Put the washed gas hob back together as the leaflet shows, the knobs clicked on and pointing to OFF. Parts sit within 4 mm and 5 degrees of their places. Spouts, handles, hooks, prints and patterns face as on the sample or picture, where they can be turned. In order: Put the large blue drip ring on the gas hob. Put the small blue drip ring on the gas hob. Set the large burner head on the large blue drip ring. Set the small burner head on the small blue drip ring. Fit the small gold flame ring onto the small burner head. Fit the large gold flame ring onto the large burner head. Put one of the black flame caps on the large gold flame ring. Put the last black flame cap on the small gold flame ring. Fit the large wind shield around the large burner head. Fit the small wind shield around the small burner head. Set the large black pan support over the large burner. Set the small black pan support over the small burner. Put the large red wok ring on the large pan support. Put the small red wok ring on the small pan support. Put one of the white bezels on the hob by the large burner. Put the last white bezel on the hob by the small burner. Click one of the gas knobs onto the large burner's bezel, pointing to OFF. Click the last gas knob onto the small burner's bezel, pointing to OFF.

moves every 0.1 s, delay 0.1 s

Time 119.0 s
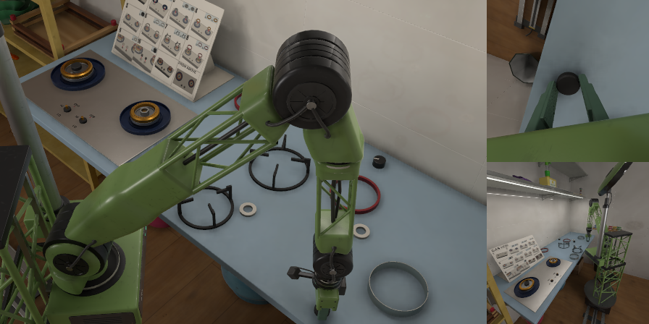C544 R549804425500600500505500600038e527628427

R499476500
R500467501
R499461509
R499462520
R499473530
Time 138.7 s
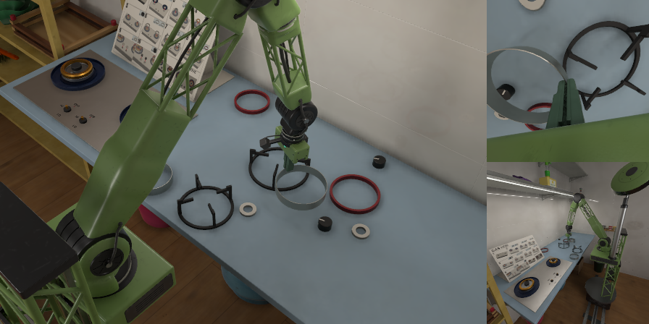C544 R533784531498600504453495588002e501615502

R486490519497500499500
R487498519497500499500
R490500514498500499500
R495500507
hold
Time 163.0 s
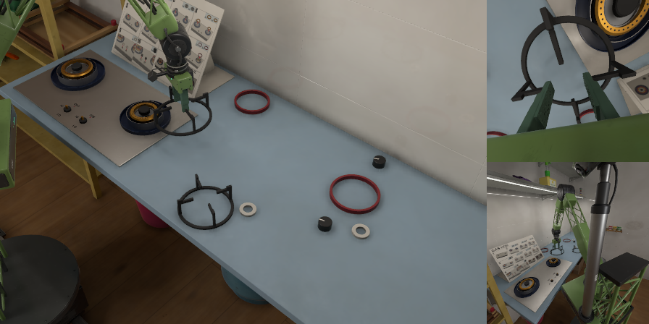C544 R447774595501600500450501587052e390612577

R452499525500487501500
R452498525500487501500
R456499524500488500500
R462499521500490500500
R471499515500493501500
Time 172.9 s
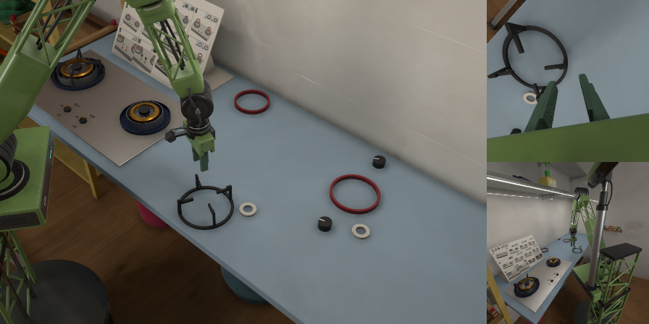C544 R469781528500600500454500589039e428610523

B503496471
B502498480
B501499490
hold
hold
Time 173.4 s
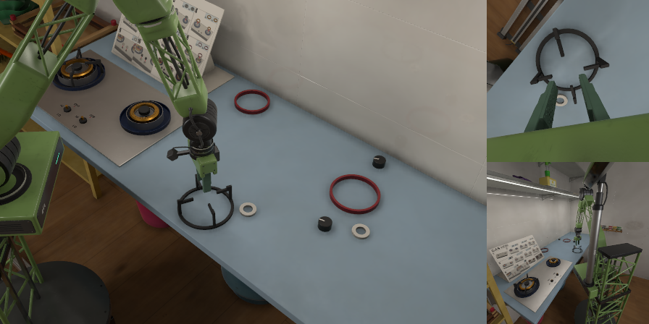C544 R472781510500600500463500593039e430610510

hold
hold
R500501500
R500505500
R500510500
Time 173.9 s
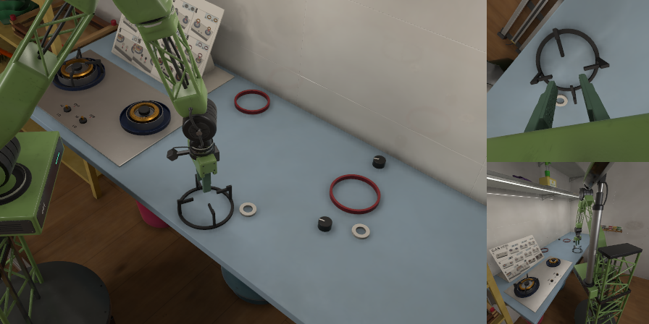C544 R472782511500600500463500593039e430610511

R501517501
R501522501
R500520500
R500514500
R499510500
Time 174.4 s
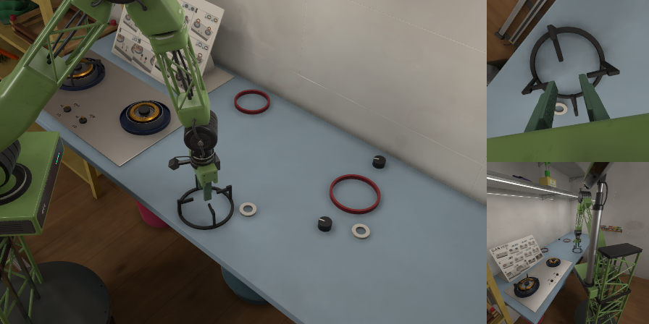C544 R472791511500600500463500593039e438617511

R499508500500500500517
R500504500
hold
hold
hold
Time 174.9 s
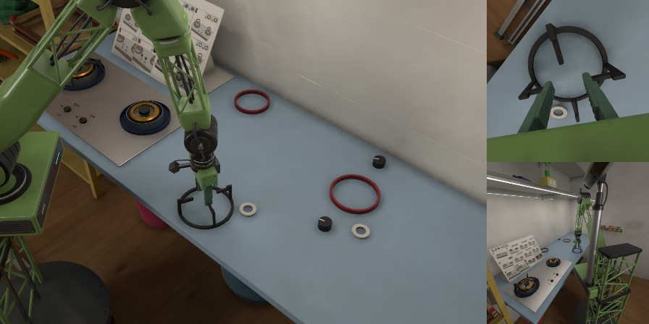C544 R472794511500600500463500593051e441619511

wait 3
R500495500
R500488500
R500475500
R500466502500502499500
R497462512500508499500
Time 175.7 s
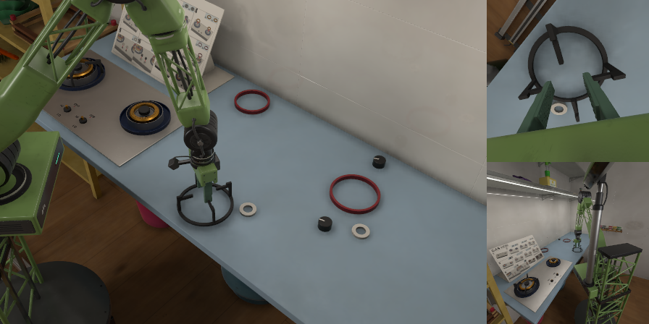C544 R472788511499600500463500593052e436615511

R495464524500514500500
R493476535500521500500
R491490540500526500500
R492498538500524500500
R494499531501519500500
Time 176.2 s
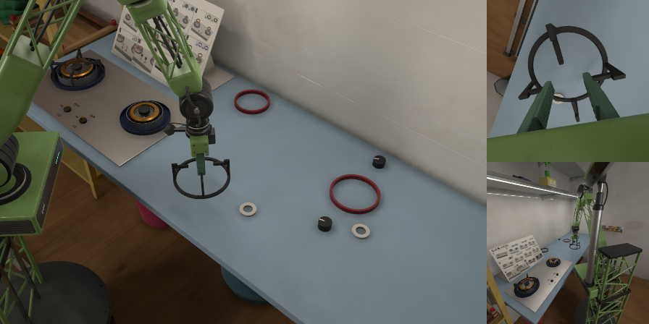C544 R469774525500600499494501600052e422605520

R496498520501513500500
R498499512500508500500
R499499506
hold
hold
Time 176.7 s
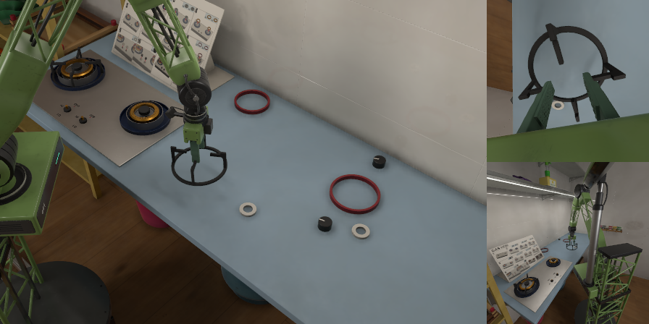C544 R467774535500600500516500599052e421605527

hold
hold
B500501501
B495505503
B487512508
B479522515
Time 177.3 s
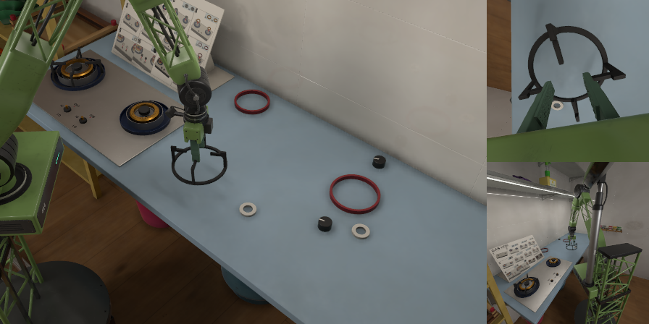C544 R467774536500600500515500599052e420605528

B471531521
B464537525
B460542528
R499499500 B459547530
B460549530
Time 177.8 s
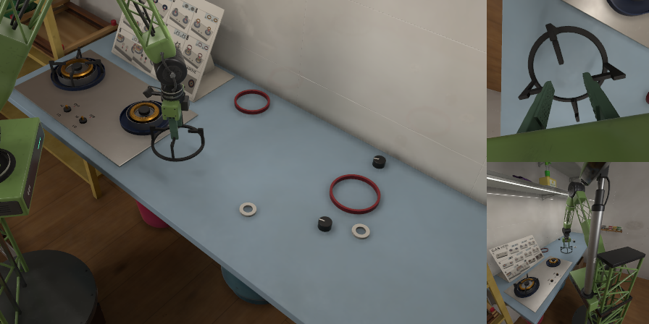C544 R446774564500600500507500600052e400605552

B462548529
B465544527
B471539524
B478533520
B484524514
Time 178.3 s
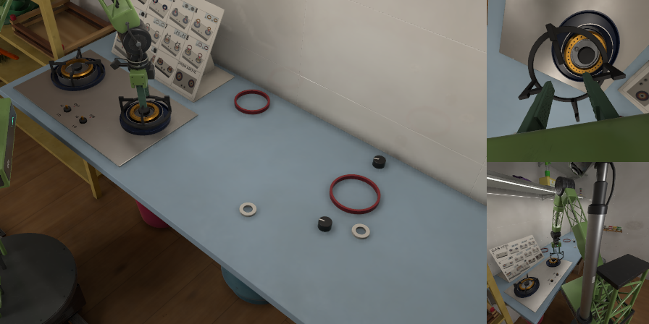C544 R417774602500600500497500600052e373605585

B490514508
hold
hold
hold
hold
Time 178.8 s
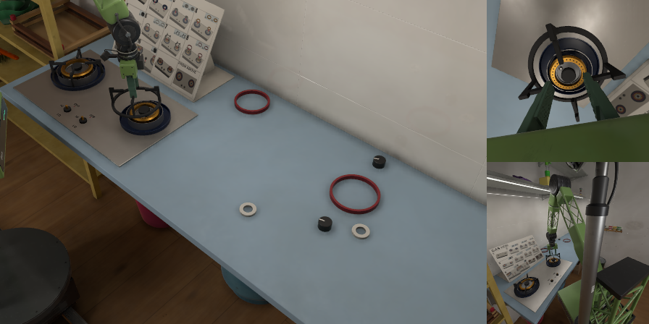C544 R409774611500600500494500600052e366605593

hold
hold
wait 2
R505501500
R510504500
R513515499
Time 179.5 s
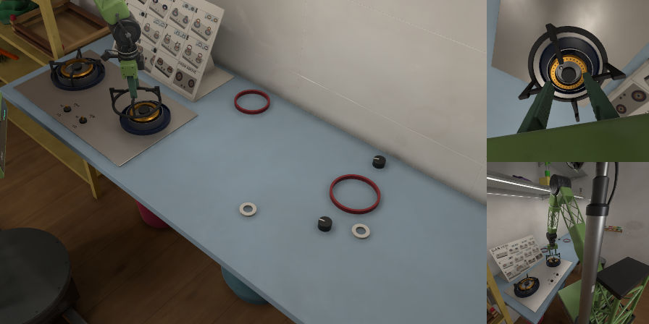C544 R410774611500600500494500600052e366605593

R512524499
R508527500
R502525500
R499518500
R500513500
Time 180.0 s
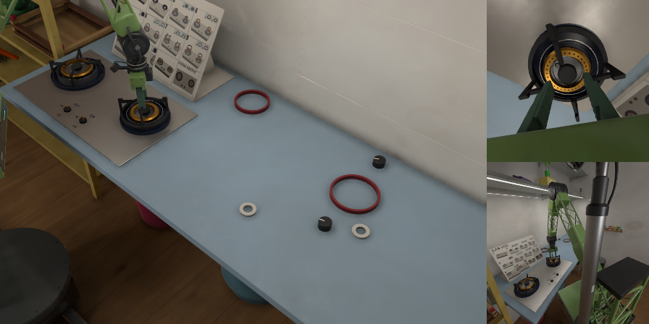C544 R415786611500600500494500600052e378614597

R499509500
R500507500
R500503500
hold
hold
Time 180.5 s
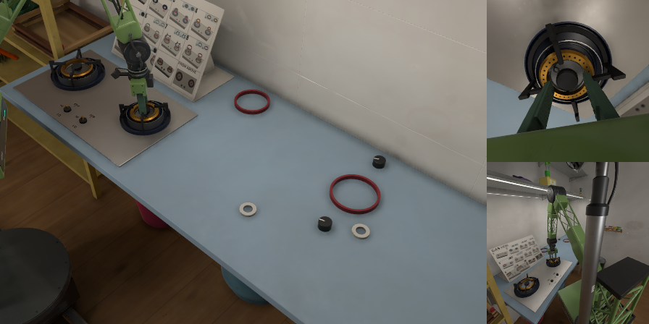C544 R415791611500600500494500600052e382618598

R500500500500500500490
R500500500500500500490
hold
hold
R500499500
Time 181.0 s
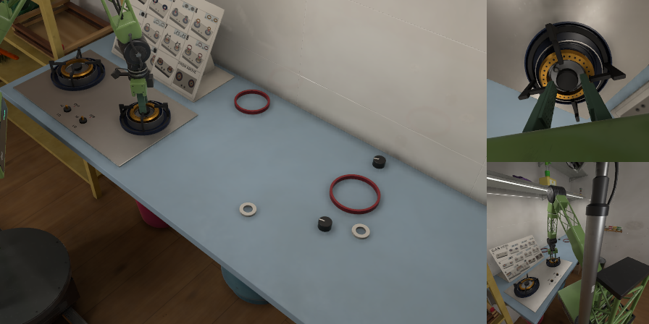C544 R415791611500600500494500600042e382618598

R500494500
R500487500
R504480498500499500503
R510477496500498500476
R518484494500496500500
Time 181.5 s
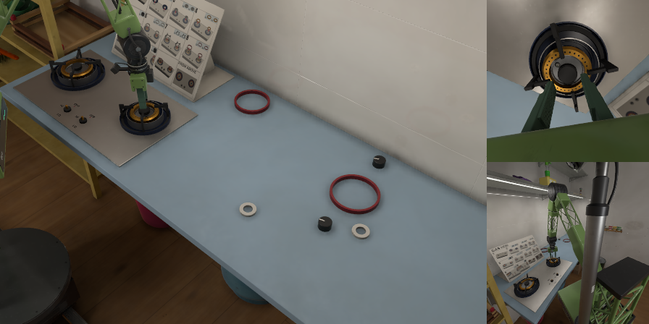C544 R416785611500600500493500600045e378614596

R526492492500494500500
R535499489500492500500
R541500486500491500500
R546500484500490500500
R549500484500489500500
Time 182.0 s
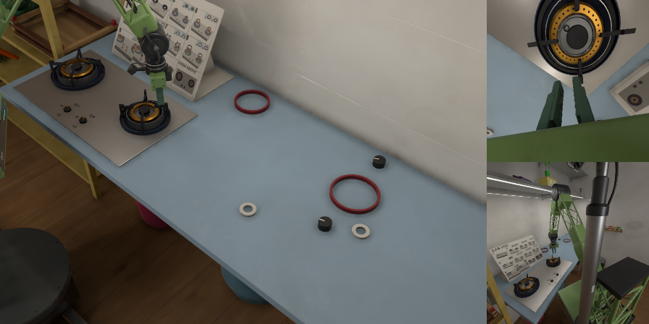C544 R434781605500600500479500598018e382615590

R550500483500488500500
R551500483500488499500
R551501483500488499500
R551500484500488499500
R551500483500489500500
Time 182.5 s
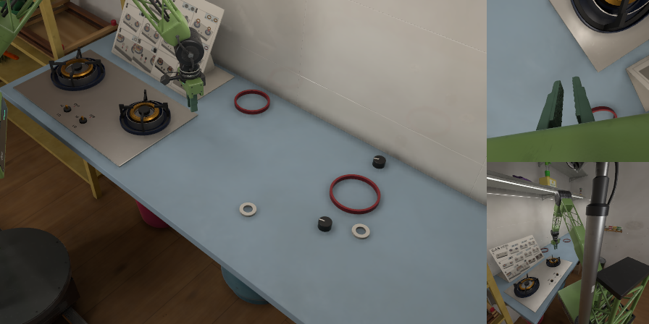C544 R461781596500600500458500591018e394623582

R550500483500489500500
R550501483500488499500
R550500484500488499500
R548500485500489499500
R543501486500490499500
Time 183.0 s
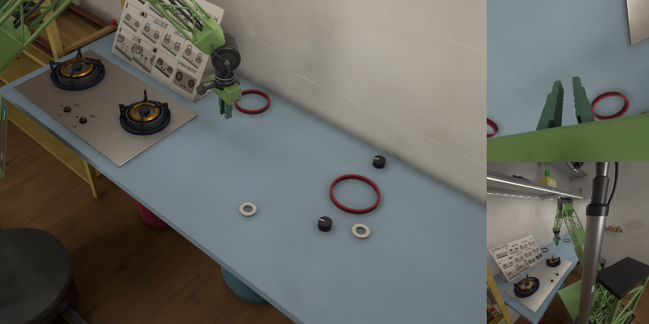C544 R489781586499600500439499579018e407635575

R531500490500493499500
R519500493500496499500
R509500497
hold
hold
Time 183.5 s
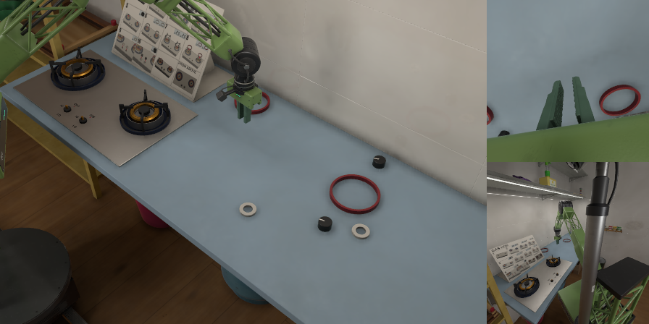C544 R501781582500600500432500573018e414642572

hold
B501499500
B503496501
B507489502
B513480503
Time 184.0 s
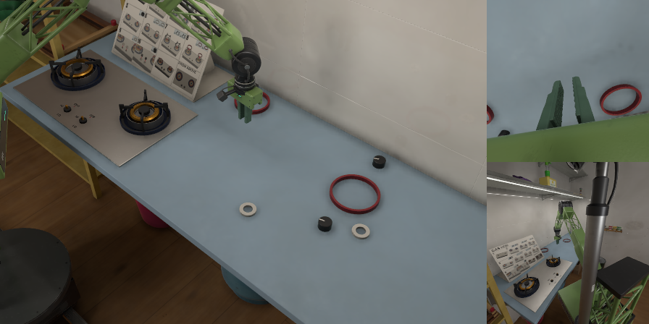C544 R502781582500600500432500573018e414642572

B518471503
B522464504
B527458506
B530452507
B532447507
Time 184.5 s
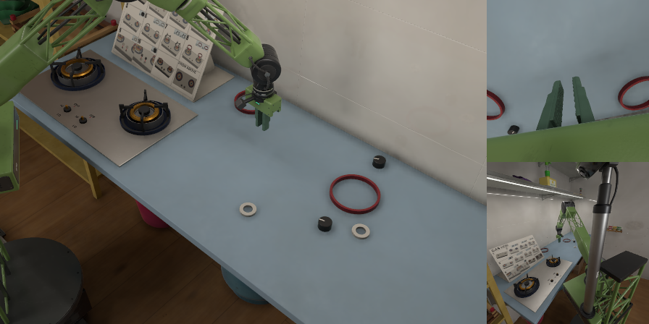C544 R518781572500600500430500572018e428642561

B533444508
B534443508
B535442508
R500500500 B534442508
B532443508
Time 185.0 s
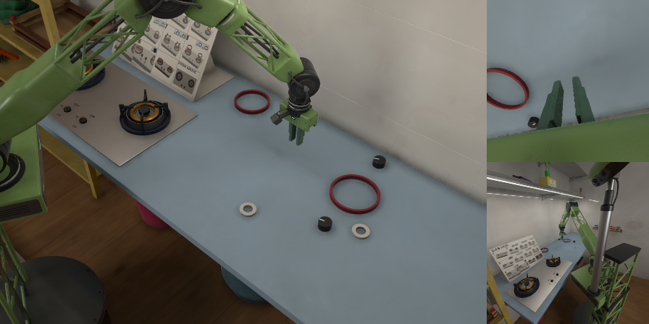C544 R543781554500600500428500570018e454642542

B530446507
B528451507
B524456506
B520462505
B517469504
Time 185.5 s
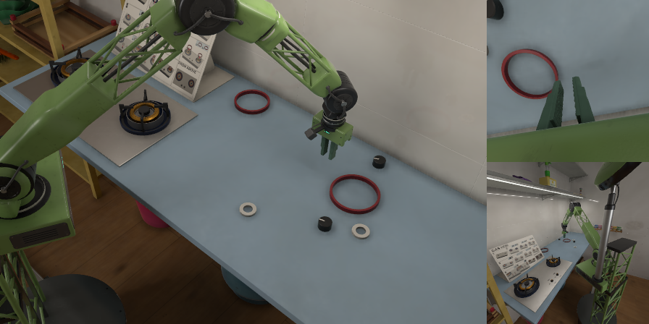C544 R565781539500600500427500568018e477642524

B512477503
B507486502
hold
hold
hold
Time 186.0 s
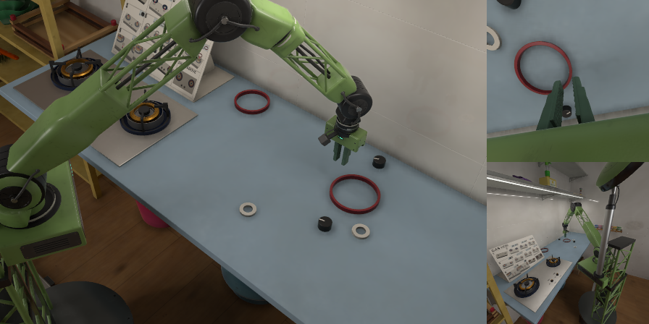C544 R572781535500600500426500567018e486642517

hold
hold
hold
R500507501
R500516501
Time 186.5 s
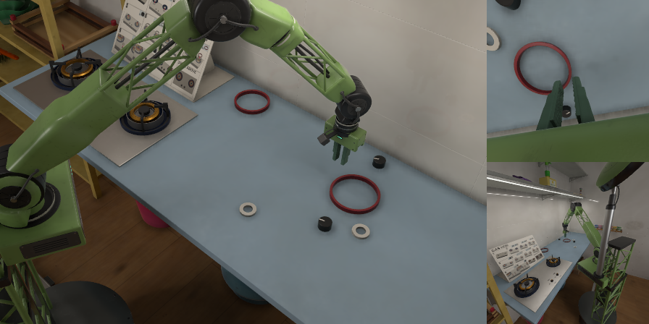C544 R572781535500600500426500567018e486642517

R499530502
R499539502
R500541502
R500536501
R499524500
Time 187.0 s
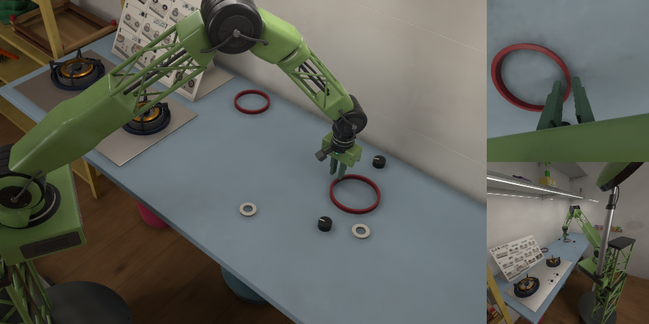C544 R572799536500600500426500567018e493651519

R500514500
R500508499
R499507499500500500482
R499505500
hold
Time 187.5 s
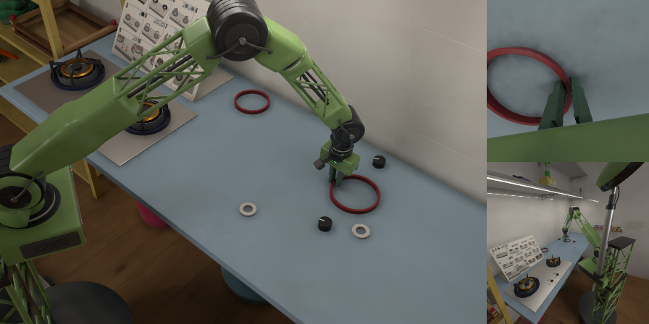C544 R572806535500600500426500567010e496657520

R501500500
hold
hold
hold
R500493500
